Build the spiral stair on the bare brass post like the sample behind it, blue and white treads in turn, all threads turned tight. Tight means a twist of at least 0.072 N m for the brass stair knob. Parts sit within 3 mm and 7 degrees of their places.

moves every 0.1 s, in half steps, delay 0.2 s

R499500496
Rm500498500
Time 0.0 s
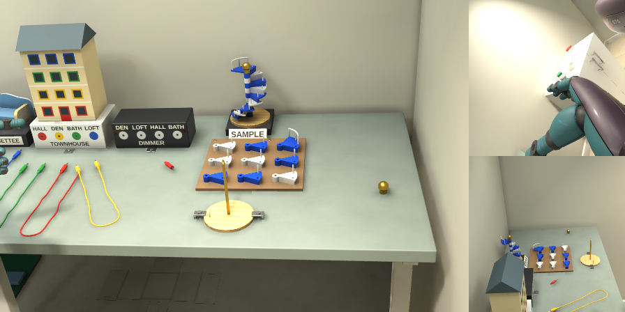C530 R397612471600506504504499400096t515488623i521606624m504606625r487607622l472604602e340526497

Ri498500500m500481499r500489501l500498501
R500498498i496500500m500456485r500458494l502476507
Ri495500500m502445462r502437467l506446496
Rm502459456r503450448l507439468
Ri498500500m502483469r502477457l505462455
Rl501489465
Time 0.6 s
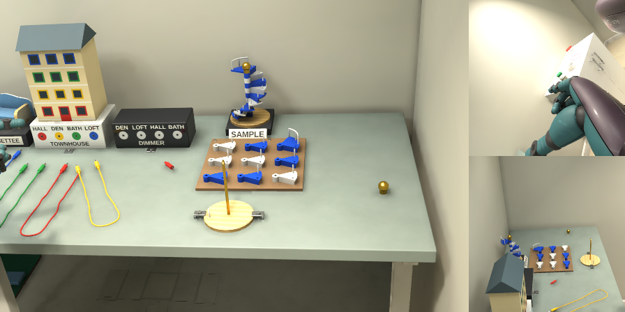C530 R397612472600506504504499400073t515488623i516605624m505548591r489543590l477549597e340525497

Rm500499494l500500486
Rm500500496r500500498l500502495
Rr500500498l500501497 B503498500
Rr500500498 B509491500
Rr500500498 B518482500
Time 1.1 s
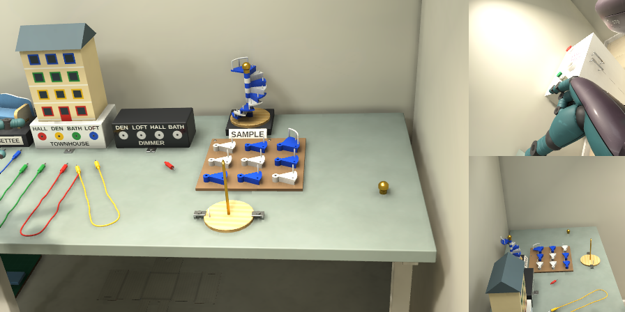C530 R397612472600506504504499400072t515488623i515605624m506544575r490539569l478539561e340525497

Rl501500499 B528473500
B536465500
Rr500501499 B542459500
B545456500
Rr500501499 B548454500
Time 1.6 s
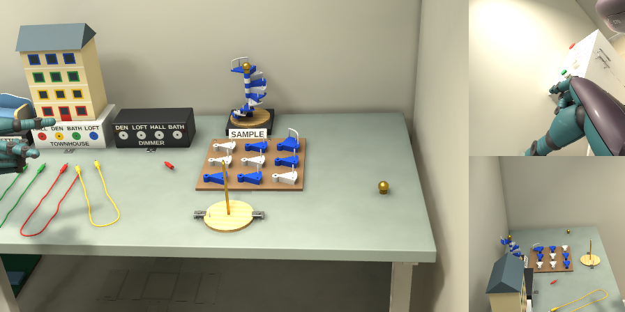C530 R418612469600506504504499400072t515488623i515605624m506544575r490539567l479539560e361525495

B548454500
R500500498 B546456500
B541460500
B536465500
B529472500
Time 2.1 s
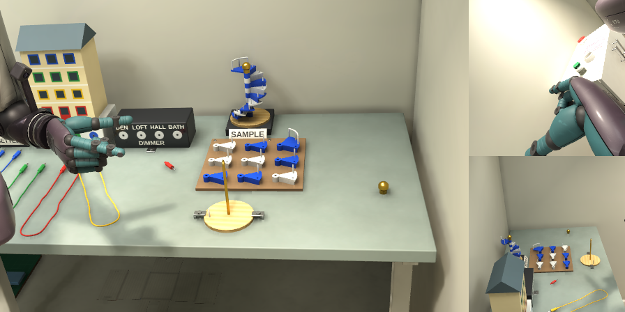C530 R451612465600506504504499400072t515488623i515605624m506544575r490540566l479539560e394526491

B520480500
B511489500
hold
hold
hold
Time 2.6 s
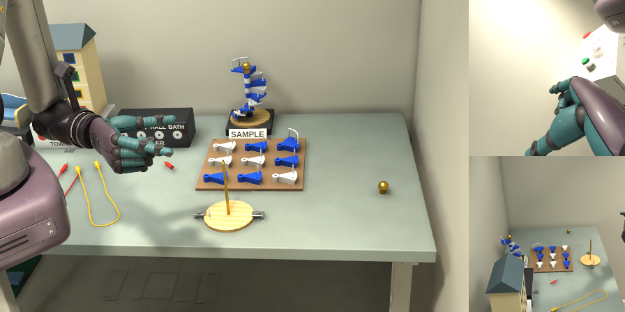C530 R464612463600506504504499400072t515488623i515605624m506544575r490540566l479539560e407525489

hold
hold
hold
hold
hold
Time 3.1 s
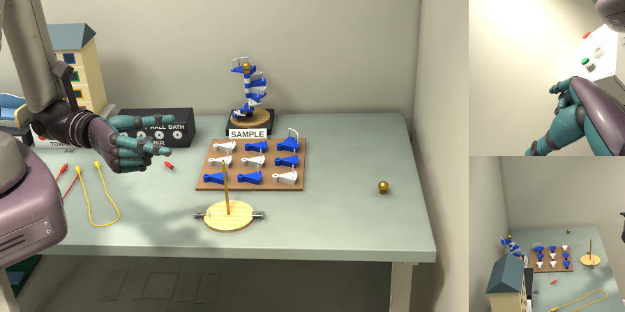C530 R464612464600506504504499400072t515488623i515605624m506544575r490540566l479539560e407526490

hold
R500500498
R499502502501502504500
R498506509500504508500
R496510517501506514500e498490492
R492514527500506518500e494486491
R489516538502508524500e491482488
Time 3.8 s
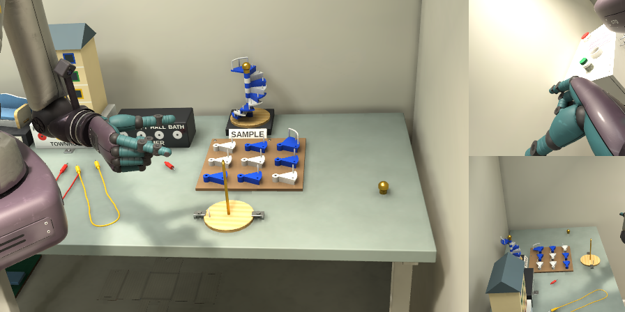C530 R464613465599510502502499400072t515488623i515605624m506544575r490540566l479539560e408525489

R486518546503508530500e496478484
R485522557505508536500e498476482
R480522571506506542500e499472478
R475520584507502548500e498470476
R469516600513500554500e499466471
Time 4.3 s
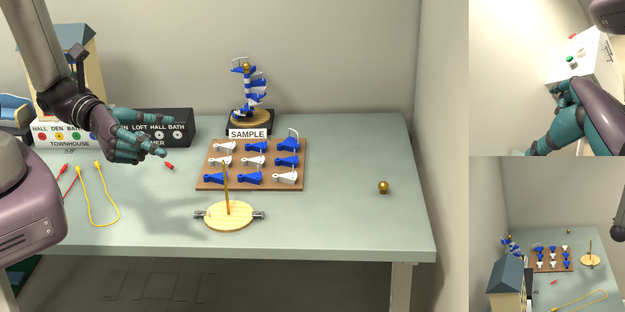C530 R460619476595532497497501400072t515488623i515605624m506544575r490540566l479539560e406520486

R464512616521500561500e504460466
R463506620537510567500e521456460
R476504598552532564500e545456456
R498504560566566550500
R519504526569594537500
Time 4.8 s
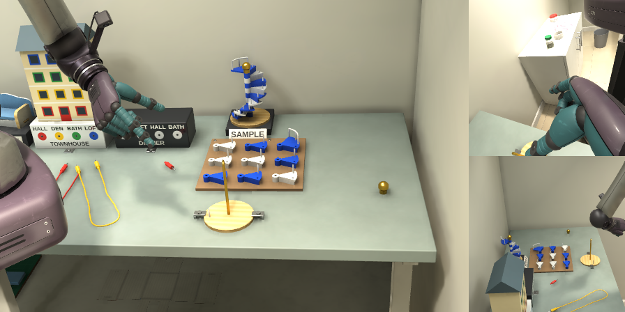C530 R452623500571570503487517402072t515488623i515606624m506544575r490540566l479539560e409511478

R532500513567614529500
R539492517563624524500
R541488527561626522500e587482444
R538490538554626520500e587490444
R527496545546620522500e590498447
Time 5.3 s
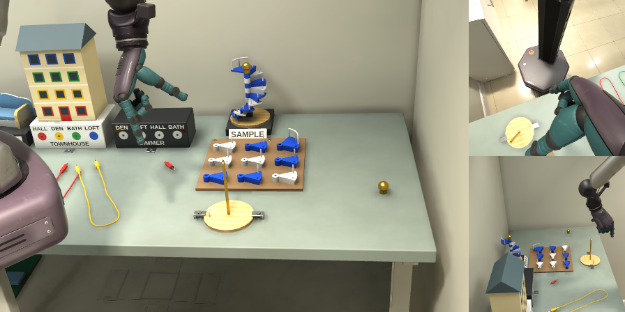C530 R457623506551586493420544459072t515488623i515606624m506544575r490540566l479539560e427506468

R514502550537616524500e591508451
R505500554530612530500e591514449
R503492557526610533500e588518446
R510480559523608538500e584518441
R518468559522604540500e581518435
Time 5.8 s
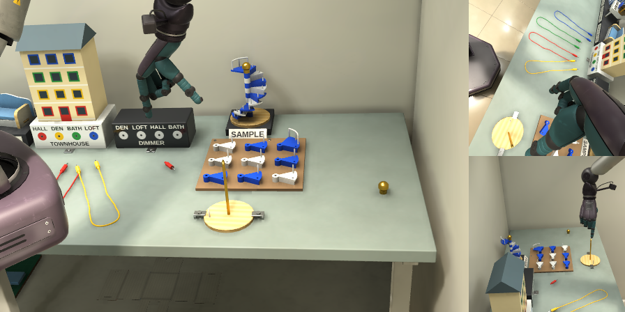C530 R460623518524596485416528546072t515488623i515606624m506544575r490540566l479539560e446507457

R530460557522596542500e579522434
R544458553523584538500e576526430
R554460547524570531500e574534431
R564462542524558523500e572540431
R571462537525548519500e566544433
